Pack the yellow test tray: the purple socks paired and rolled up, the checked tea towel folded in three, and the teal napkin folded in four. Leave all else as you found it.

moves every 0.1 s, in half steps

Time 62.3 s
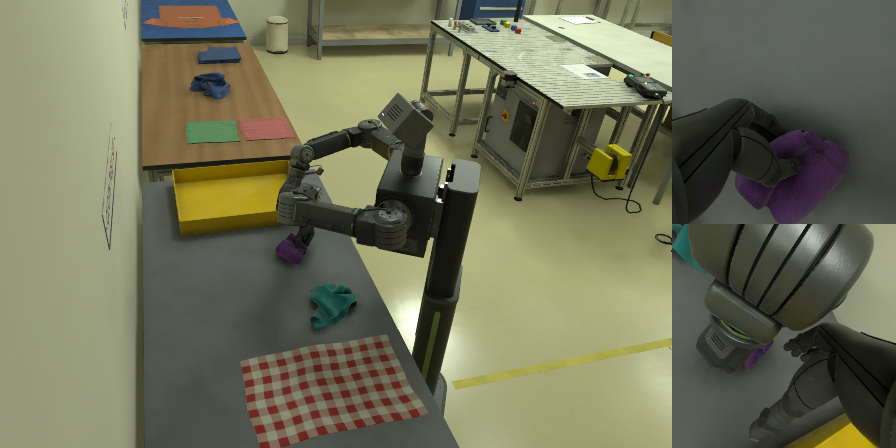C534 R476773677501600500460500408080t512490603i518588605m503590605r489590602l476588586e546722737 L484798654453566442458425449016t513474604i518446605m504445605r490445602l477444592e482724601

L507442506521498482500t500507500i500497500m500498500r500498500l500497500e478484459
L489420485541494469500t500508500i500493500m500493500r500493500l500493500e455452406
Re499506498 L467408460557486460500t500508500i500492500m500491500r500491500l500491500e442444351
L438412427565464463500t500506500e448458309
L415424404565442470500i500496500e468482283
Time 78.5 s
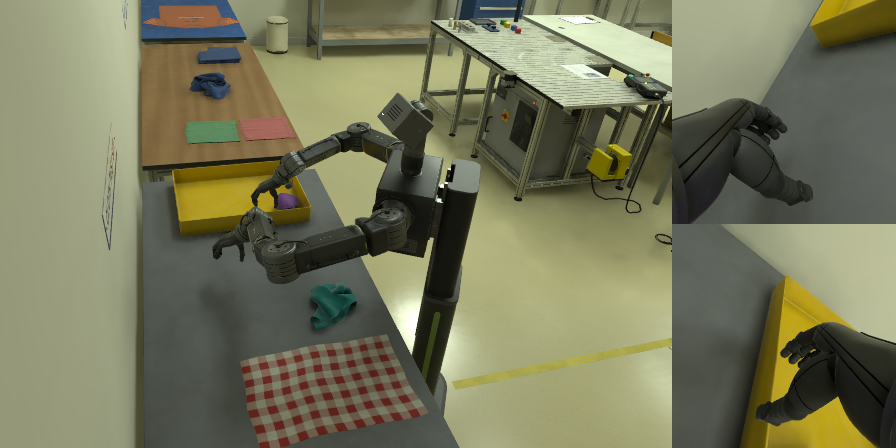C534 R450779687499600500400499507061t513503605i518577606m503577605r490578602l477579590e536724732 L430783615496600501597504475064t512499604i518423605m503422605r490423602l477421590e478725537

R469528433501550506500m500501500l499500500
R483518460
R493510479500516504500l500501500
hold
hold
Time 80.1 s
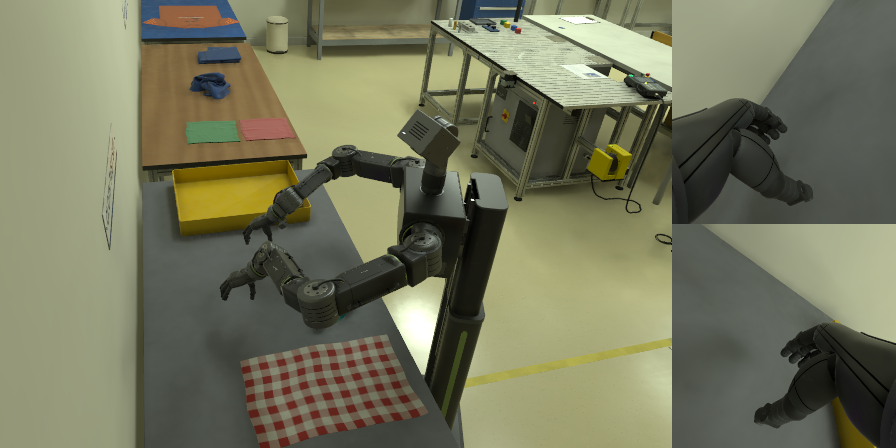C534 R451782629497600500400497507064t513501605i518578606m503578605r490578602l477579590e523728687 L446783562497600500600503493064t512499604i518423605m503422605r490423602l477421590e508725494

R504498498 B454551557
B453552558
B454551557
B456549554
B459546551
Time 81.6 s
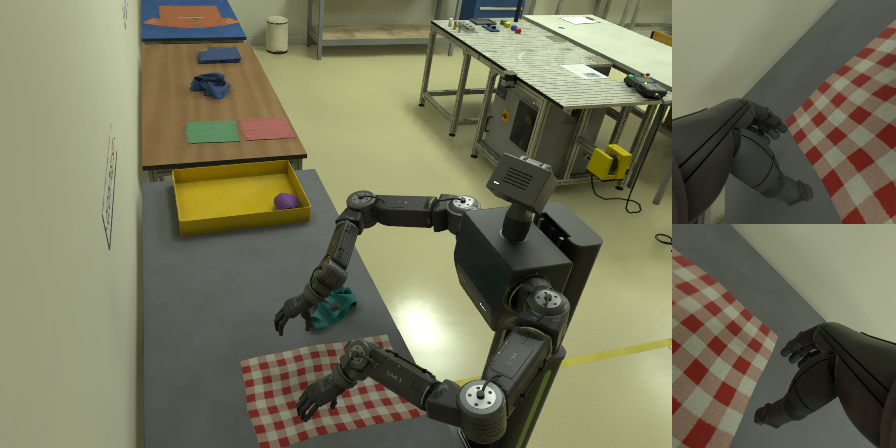C534 R487783534497600499404497473064t513501605i518578606m503578605r490578602l477579590e535728613 L505783469497600499596503528064t512499604i518423605m503422605r490423602l477421590e587725426

hold
hold
hold
hold
hold
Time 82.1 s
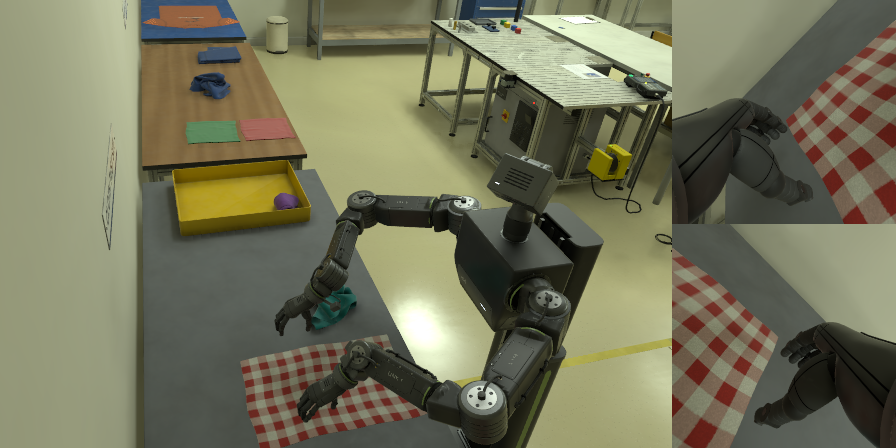C534 R487782534497600499404496472064t513501605i518578606m503578605r490578602l477579590e535728613 L506783469497600499596503528064t512499604i518423605m503422605r490423602l477421590e587725426

hold
R504506498 L503506501
R502522495 L502522504
R502544490 L499544509
R504566485501500497500 L498566512501500497500
R505580481 L497580514
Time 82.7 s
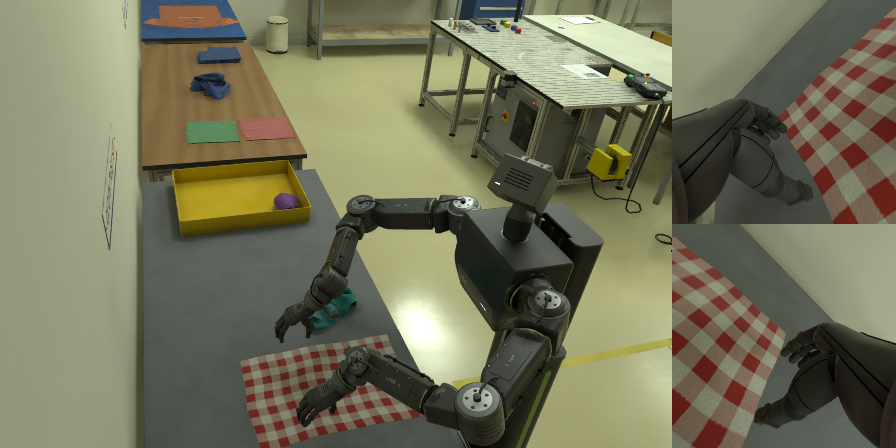C534 R488790532498600499404497473064t513501605i518578606m503578605r490578602l477579590e535731611 L506790470498600500596502528064t512499604i518423605m503422605r490423602l477421590e586728427

R506586478501498497500 L498588516501498497500
R507582480 L497582514
R508570483 L499570513
R506554489500500500500 L500552511
R506534493 L501536506500500500500
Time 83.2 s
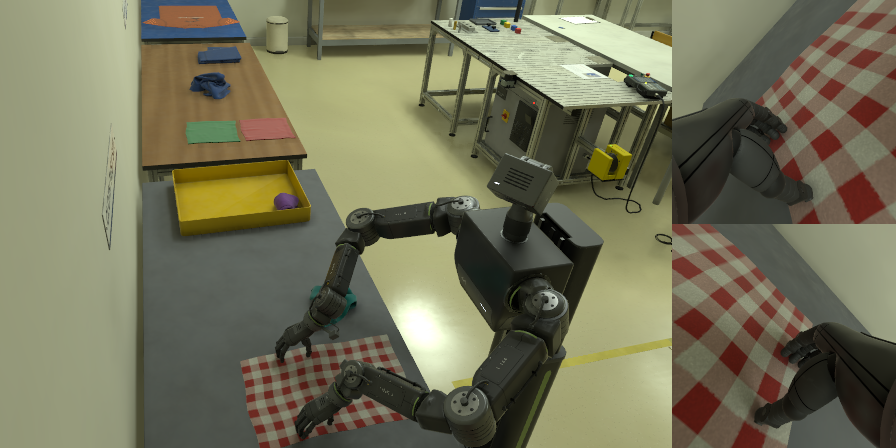C534 R488804528499600499404499472064t512500605i518578606m503577605r490578602l477579590e536740605 L505804472498600500596502528064t511500604i518423605m503423605r490423602l477421590e584736432

R501518497 L502522504
Rt501505500i500498500m500498500r500496500l500497501 L503520501t502500500
R500514500t502516500i500492500m500495500r500494500l500495501 L502516499t502494500i500505500m500505500r500504500l500504502
R500510500t503530497i500485500m500490499 L502512499
Rt504540493i500480499m500487499r500496500l500497500 L502510499t502493500i500505500r500504500l500504501
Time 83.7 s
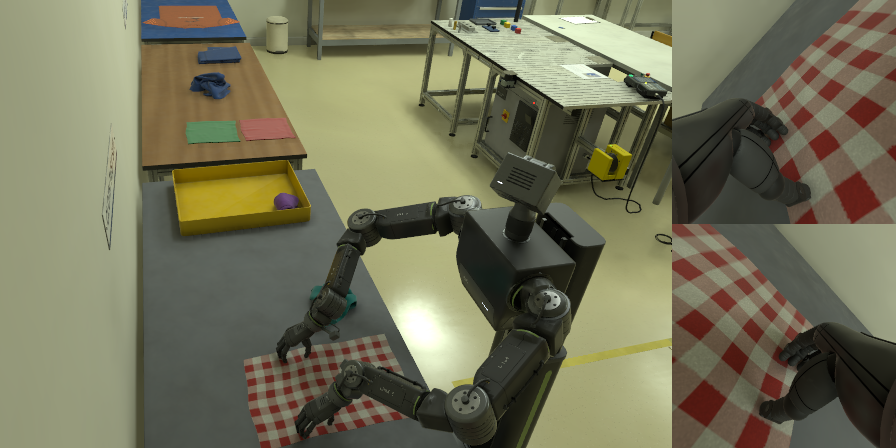C534 R489804528499600500404499472041t512515604i518568606m503571605r490572602l477574591e536740604 L505804473499600500596501528060t511498604i518426605m503424605r490426602l477425591e583737433

Rt504537490i500481497m500487498r500494500l500494500 Lt502493501i500505500m500505501r500504500l500506500
R501508502t503526489i500479495m500484498r500489500l500489500 L500508500t502493501i500505500m500505501r500504500
Rt502514493i499481495m500485498r500485500l500486500 Lt502493501i500505500m500505501r500505500l500505500
Rt498479508i500506502m500502502r500498500l500498500 L504506500i500505500m500505500r500505500l500505500
Rm500502502r500498500l500498500 Li500505500m500505500r500505500l500506500
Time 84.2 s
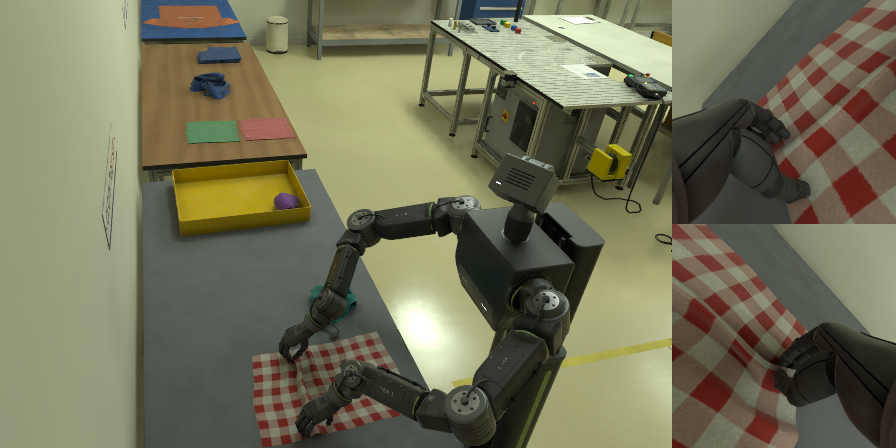C534 R488804528498600499404498472006t514535600i517553604m503556604r490561603l477562592e536740604 L505804473499600500596501528052t511496604i517433605m503429605r490433602l477433592e584737433

R503506501m500499502r500495500l500495500 Li500505500m500505500r500505500l500505500
R501508502m500498501r500494500l500495500 Li500505500m500505500r500505500l500505500
Rm500497501r500494499l500495500 Lt501495500i500505500m500505500r500505500l500505500
Rm500496501r500494499l500495500 L500508500i500505500m500505500r500506500l500505500
Rr500494500l500495500 Lt501494500i500505500m500505500r500506500l500505500
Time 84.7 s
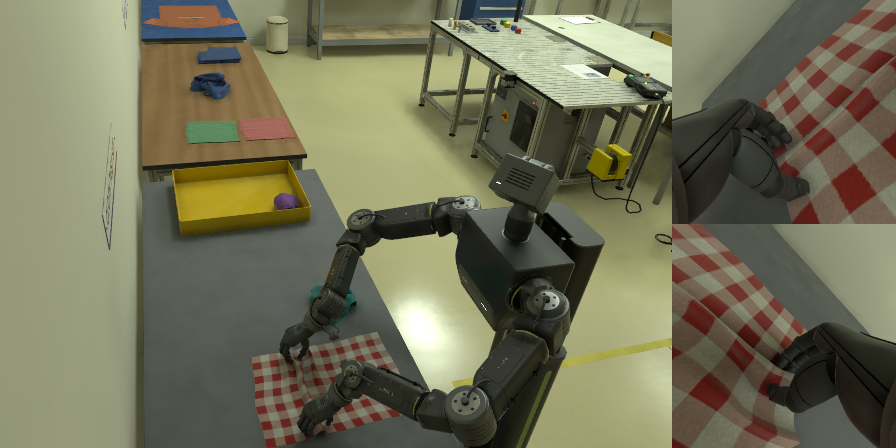C534 R488804528498600499404498472016t513526603i517557605m503552605r490552602l477554592e536740604 L505804473499600500596501528043t511494604i517440605m503437605r490441602l477441592e584737433

R503508501m500496501l500495500 Lt501494500i500505500m500504500r500506500l500505500
Rm500496501r500495500l500495500 Lt501494500i500505500m500504500r500506500l500505500
Rm500496501r500495500l500495500 Lt501493500i500505500m500504500r500506500l500505500
Rm500496500r500495500l500495500 Lt501493500i500505500m500504500r500506500l500505500
Rt500502500i500499500m500499500r500502500l500501500 Lt501493500i500505500m500504500r500506500l500505500
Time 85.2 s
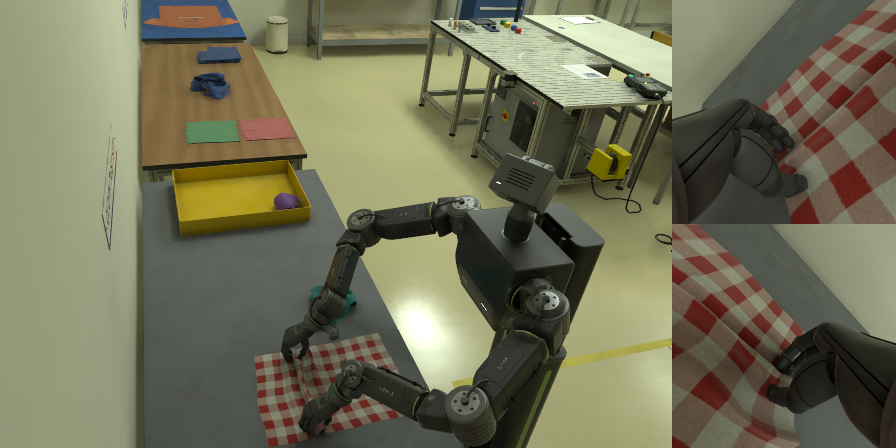C534 R488804528498600499404498472014t513525603i517557605m503547605r490545602l477547592e536740604 L505804473499600500596501528032t512489604i518447605m503443605r490450603l477449592e584737433

Rt501517495i500492498m500497498 Lt501493500i500505500m500504500r500506500l500505500
Rt503528488i500485496m501493497r500503500 Lt501493500i500506500m500504500r500506499l500505500
Rt504529486i499485495m501492497 Lt501492500i500506500m500504500r500506499l500505500
Ri499488496m500492497r500498500l500499500 Lt501492500i500506500m500504500r500506500l500505500
Ri499488496m500491497r500497500l500497500 Lt501492500i500506499m500504500l500505500
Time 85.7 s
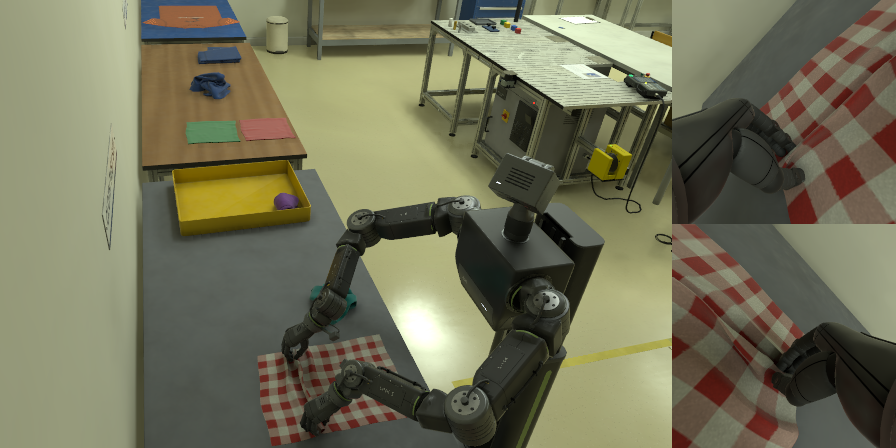C534 R488804528498600499404498472000t515538600i517550603m503545603r490547602l477549592e536740604 L505804473499600500596501528017t512482604i518455606m503449605r490459602l477457592e584737433

R501508502t502521487i500486495m500490496r500497500 L502508499t501493500i500506499m500504500r500503500l500504500
Rt502522487r500497500l500497500 Lt500492500i500505498m500504500
Ri500486494m501490496 Lt500491500i500504499m500504500
Rt503523486i500485494r500498500l500498500 Lt500492500m500504501
Lt501492500m500505500
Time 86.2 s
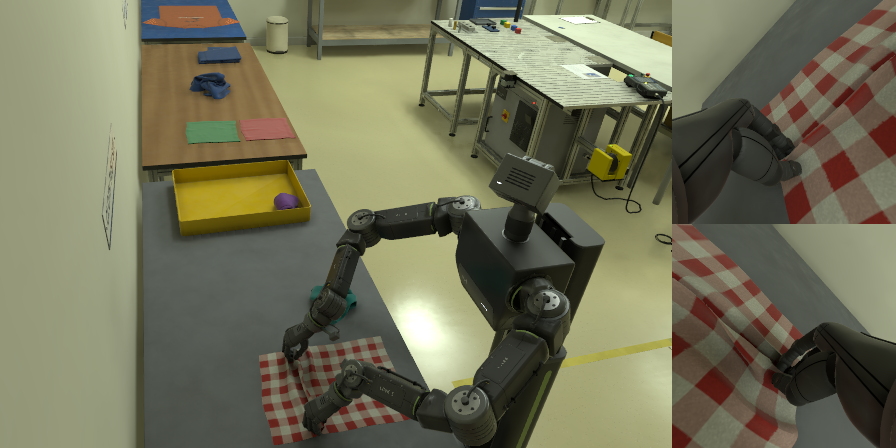C534 R488804528498600499404498472000t515538601i517550604m501543604r490543602l477545592e536740604 L505804473499600500596501528004t512475605i518461604m503455606r490462602l477460592e584737433

Rt503524486m503490496 Lt501498500m500505500
Rr500499500l500499500 L502508499t501498499m500506499
Ri499485494 Lt501488497i499504498m500502498
Rm502490496r500499500l500499500 L502506499t503474491i498511495m501505497
Ri500484494r500499500 Lt505463483i497517491m501508495
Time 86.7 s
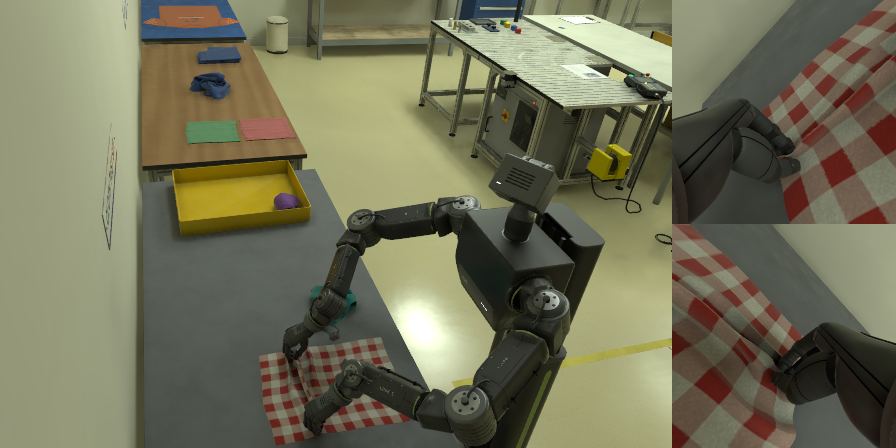C534 R488804528498600499404498472000t515539601i516550604m502541604r490542602l477544592e536740604 L505804473499600500596501528000t512472605i518461605m503457605r490462602l477460592e584737433

Rt502524486m502490496l500499500 L501508497t506462479i497519489m501510494
Ri500483493r500499500
Rt501525485m502490495r500499500l500499500
Rr500499500l500499500 Li496521488
Lm498511495
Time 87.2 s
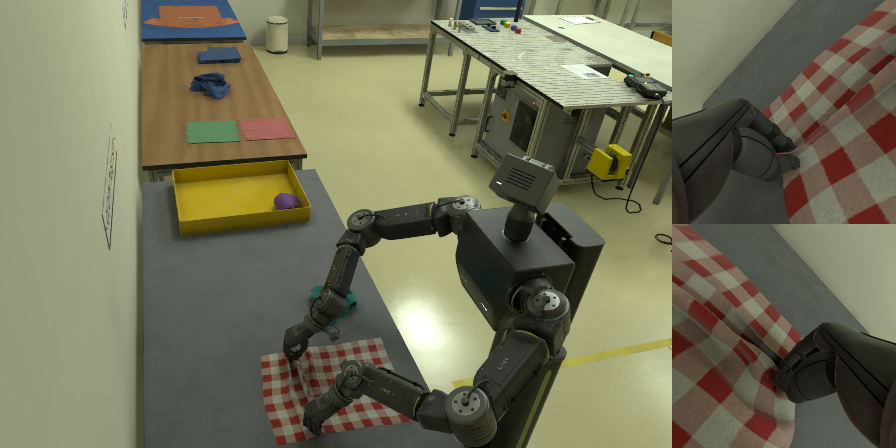C534 R488804527498600499404498472000t515539601i514549604m504540604r489541602l476542592e536740604 L505804472499600500596501528000t513470604i518460605m507457605r490462602l477460592e584737433

hold
hold
R502498506 L500496500
R502482506 L503482501
R502456506 L503456501
R506424504 L507426501
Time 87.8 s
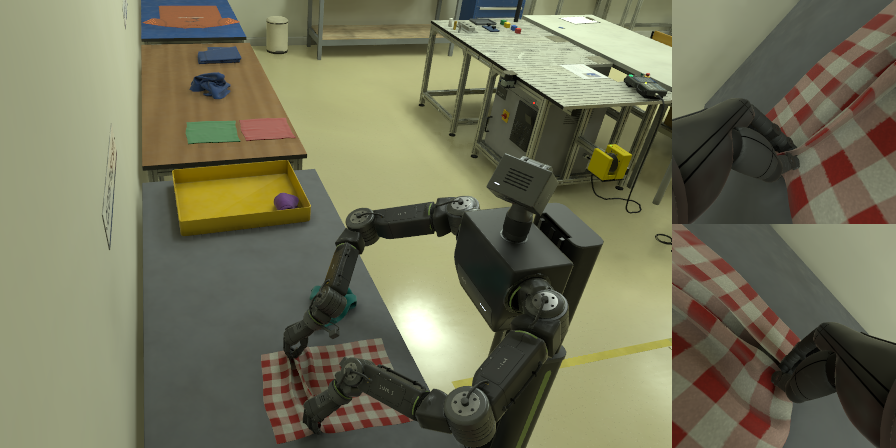C534 R488801528499600500404499472000t515539601i514550604m504540604r490541602l476542592e536739605 L505801473499600500596501528000t513469604i519459605m507457606r490461602l477460592e584736432

R512396503499500503500 L515396504499500503500
R521378504500500504500e491444524 L520376507498500505500t505465480e507442475
R525366507500500504500e491438525 L525364509498500505500m497512493e509436475
R527360508499500507500e491422524 L528360510496500506500e508430477
R529356507e490402522 L531356511497500508500e507412482
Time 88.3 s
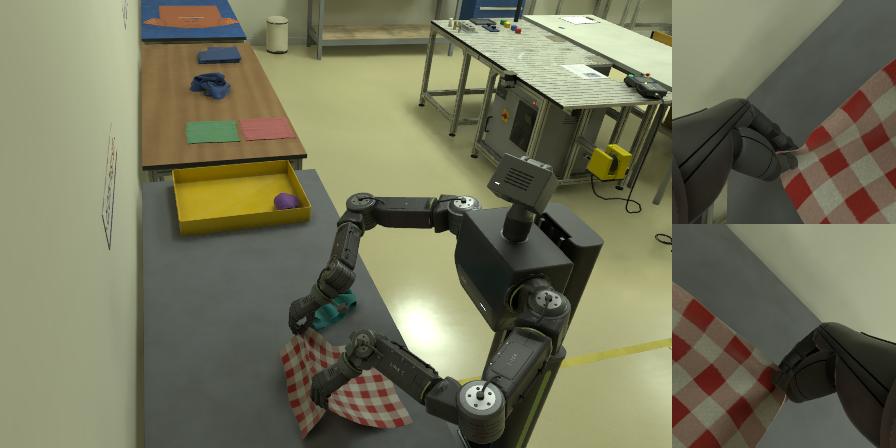C534 R492776529495600498404495472000t515539601i514550604m504540604r490541602l476542592e534729610 L508776474495600499596505528000t511468604i519458605m501456606r490461602l477460592e586725427

R532354508499500507500e494426511 L532352513t506465480m503513493e508390483
R532352508499500507500e497458508 L533352512499500507500e510372489
R533352510499500507500e508348514 L533352512498500505500e516362497
R498514501500500500500 L500498500500500500500m504513493
hold
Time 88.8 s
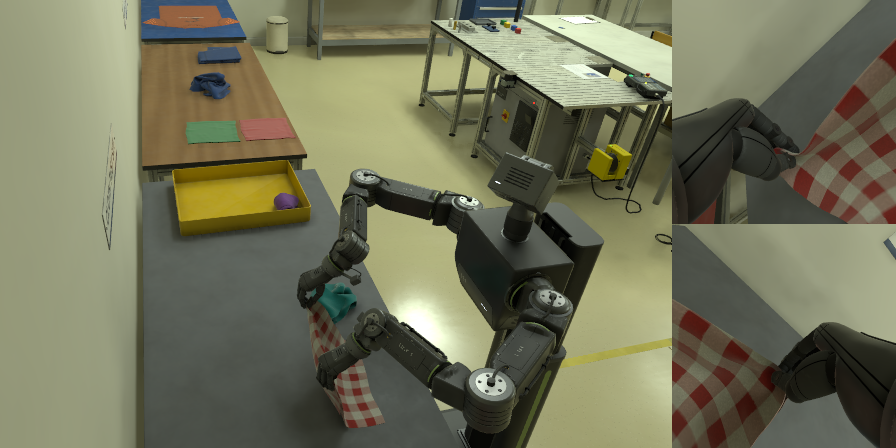C534 R496757529491600498405491472000t515539601i514550604m504540604r490541602l476542592e534709613 L511763475493600498596508528000t510466603i519459605m501456606r490461602l477460592e587714425

hold
Re503588501 Le498498501
hold
hold
hold
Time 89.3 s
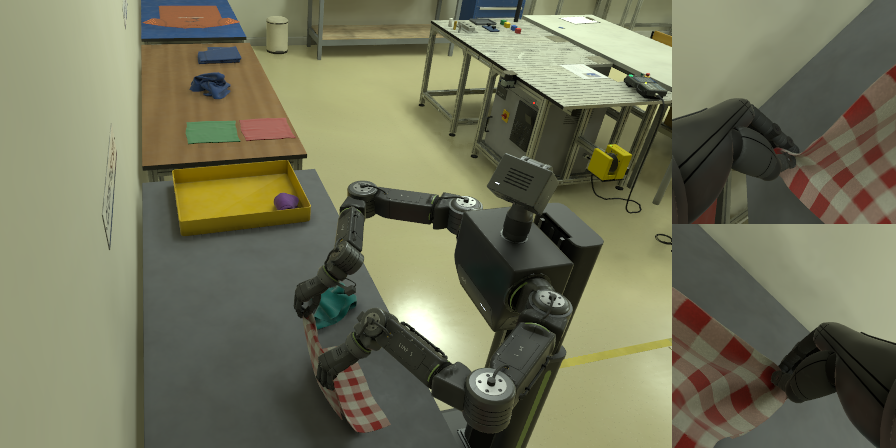C534 R494763530493600498404492472000t515539601i514550604m504540604r490541602l476542592e534719612 L511763475492600498595508529000t510466603i519459605m501456606r490461602l477460592e587714425

hold
hold
hold
hold
hold
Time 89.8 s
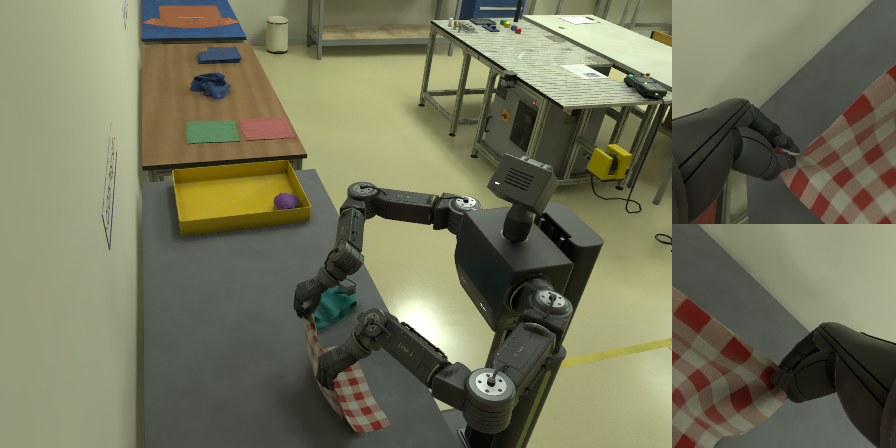C534 R494763530492600498404492472000t515539601i514550604m504540604r490541602l476542592e534720613 L511763475492600498595508529000t510466603i519459605m501456606r490461602l477460592e587714425

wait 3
B500499500
B500496500
R503498501 B500491500
B500486500
B499481500
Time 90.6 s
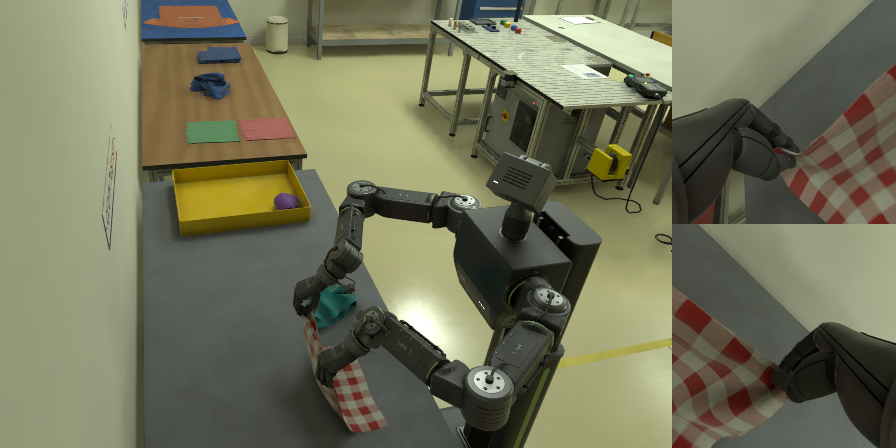C534 R494763532492600498404492472000t515539601i514550604m504540604r490541602l476542592e533720616 L510763477492600498595508529000t510466603i519459605m501456606r490461602l477460592e586714428

B499477500
B499473501
B500468501
B499463500
B499459500
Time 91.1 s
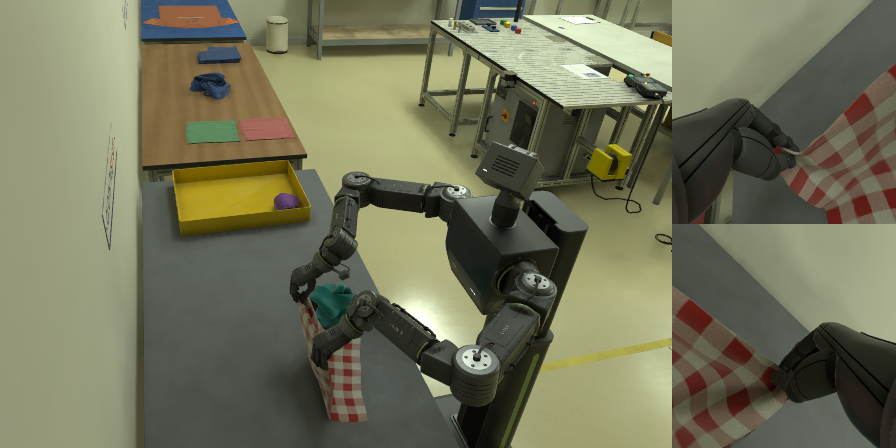C534 R490763547492600498404492472000t515539601i514550604m504540604r490541602l476542592e529720630 L506763492492600498595508529000t510466603i519459605m501456606r490461602l477460592e583714443

L502498506 B499456501
B499452501
B499448500
B499444500
B499441501
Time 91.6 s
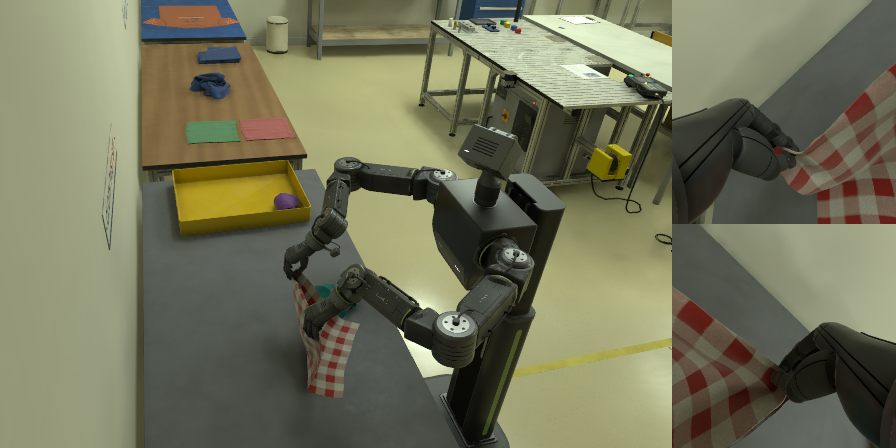C534 R484763572492600498404492472000t515539601i514550604m504540604r490541602l476542592e523720655 L500763517492600498595508529000t510466603i519459605m501456606r490461602l477460592e576714468

B498439501
B498436501
B499433501
B499431501
B498430501
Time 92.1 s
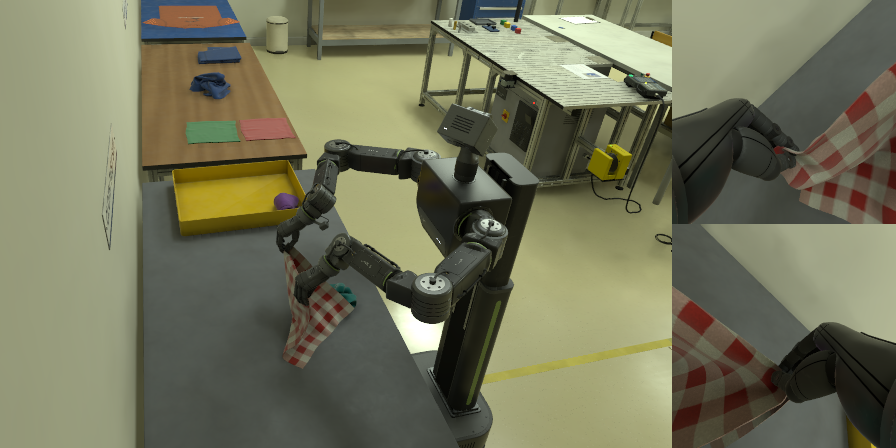C534 R475763605492600498404492471000t515539601i514550604m504540604r490541602l476542592e514720688 L492763550492600498595508529000t510466603i519459605m501456606r490461602l477460592e568714501

B498428501
B499426501
B499425500
B498425500
B498425501
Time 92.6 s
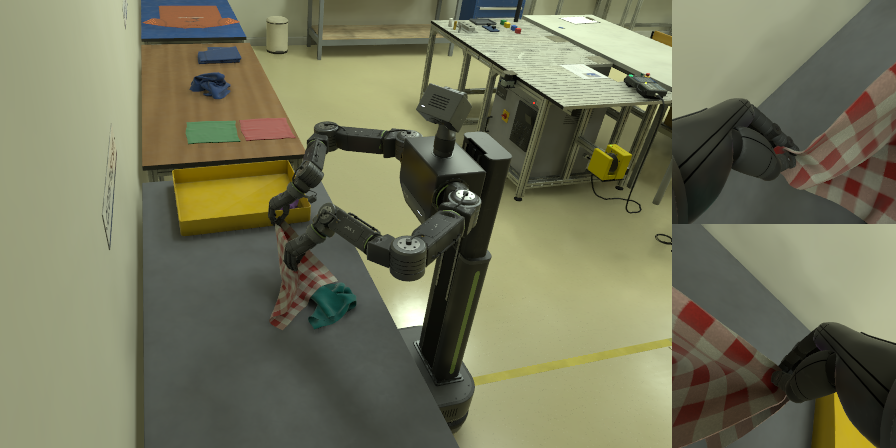C534 R465763642493600498405492471000t515539601i514550604m504540604r490541602l476542592e504720726 L482763588492600498595508529000t510466603i519459605m501456606r490461602l477460592e559714539

B498425501
B498425501
B498425501
B499426501
B499427501
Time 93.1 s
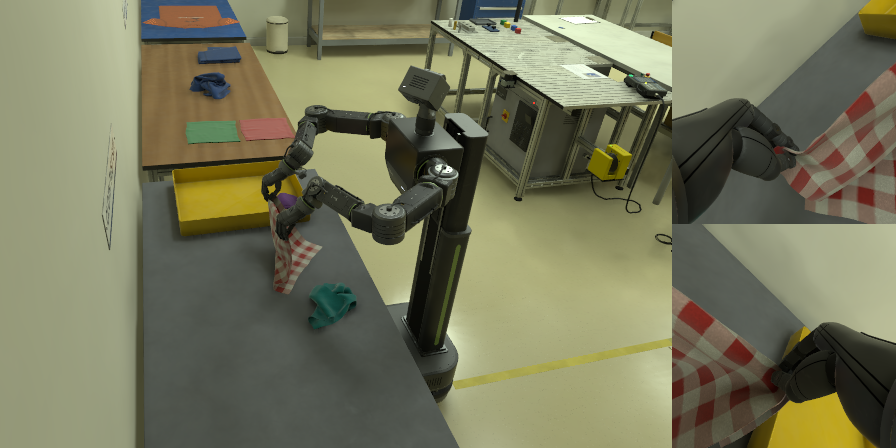C534 R455763680492600498405492471000t515539601i514550604m504540604r490541602l476542592e493720763 L472763626492600498595508530000t510466603i519459605m501456606r490461602l477460592e549714577

B498429501
B498431501
B499433501
B499435501
B499438500
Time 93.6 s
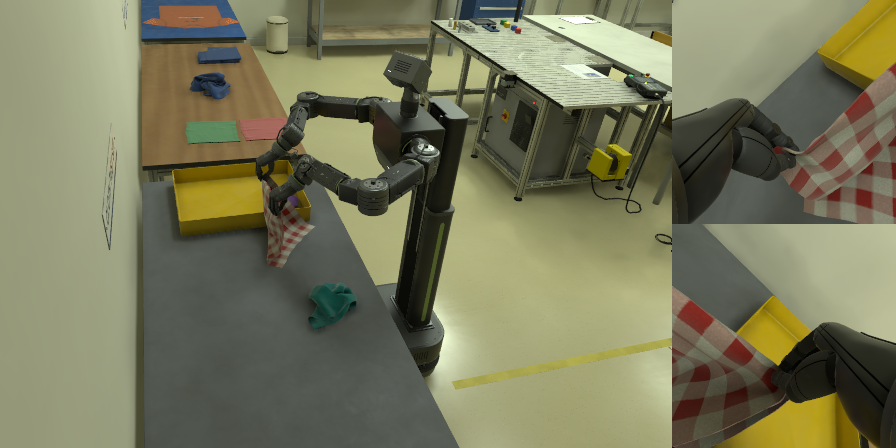C534 R446763715492600498405492471000t515539601i514550604m504540604r490541602l476542592e484720798 L463763660492600498595508530000t510466603i519459605m501456606r490461602l477460592e540714611

B498441500
B498444501
B499447501
B499450501
B499454500
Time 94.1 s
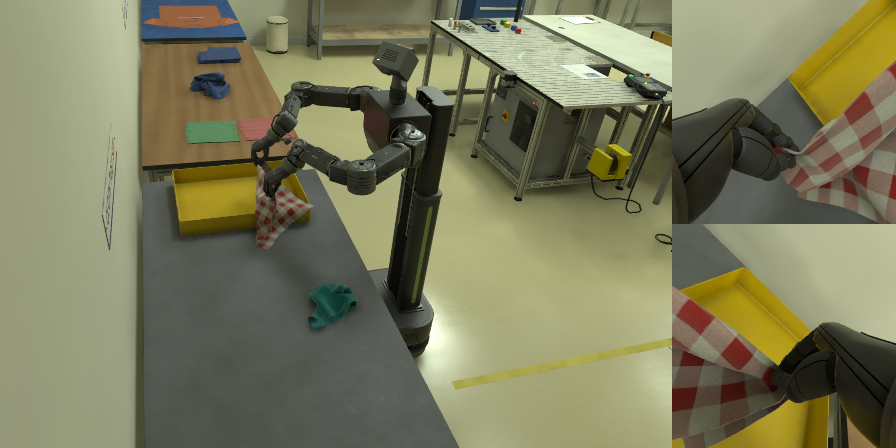C534 R438763743492600498405492470000t515539601i514550604m504540604r490541602l476542592e476720826 L455763688492600498595508530000t510466603i519459605m501456606r490461602l477460592e533714640

B499458500
B499462500
B499467501
B500471501
B500476500
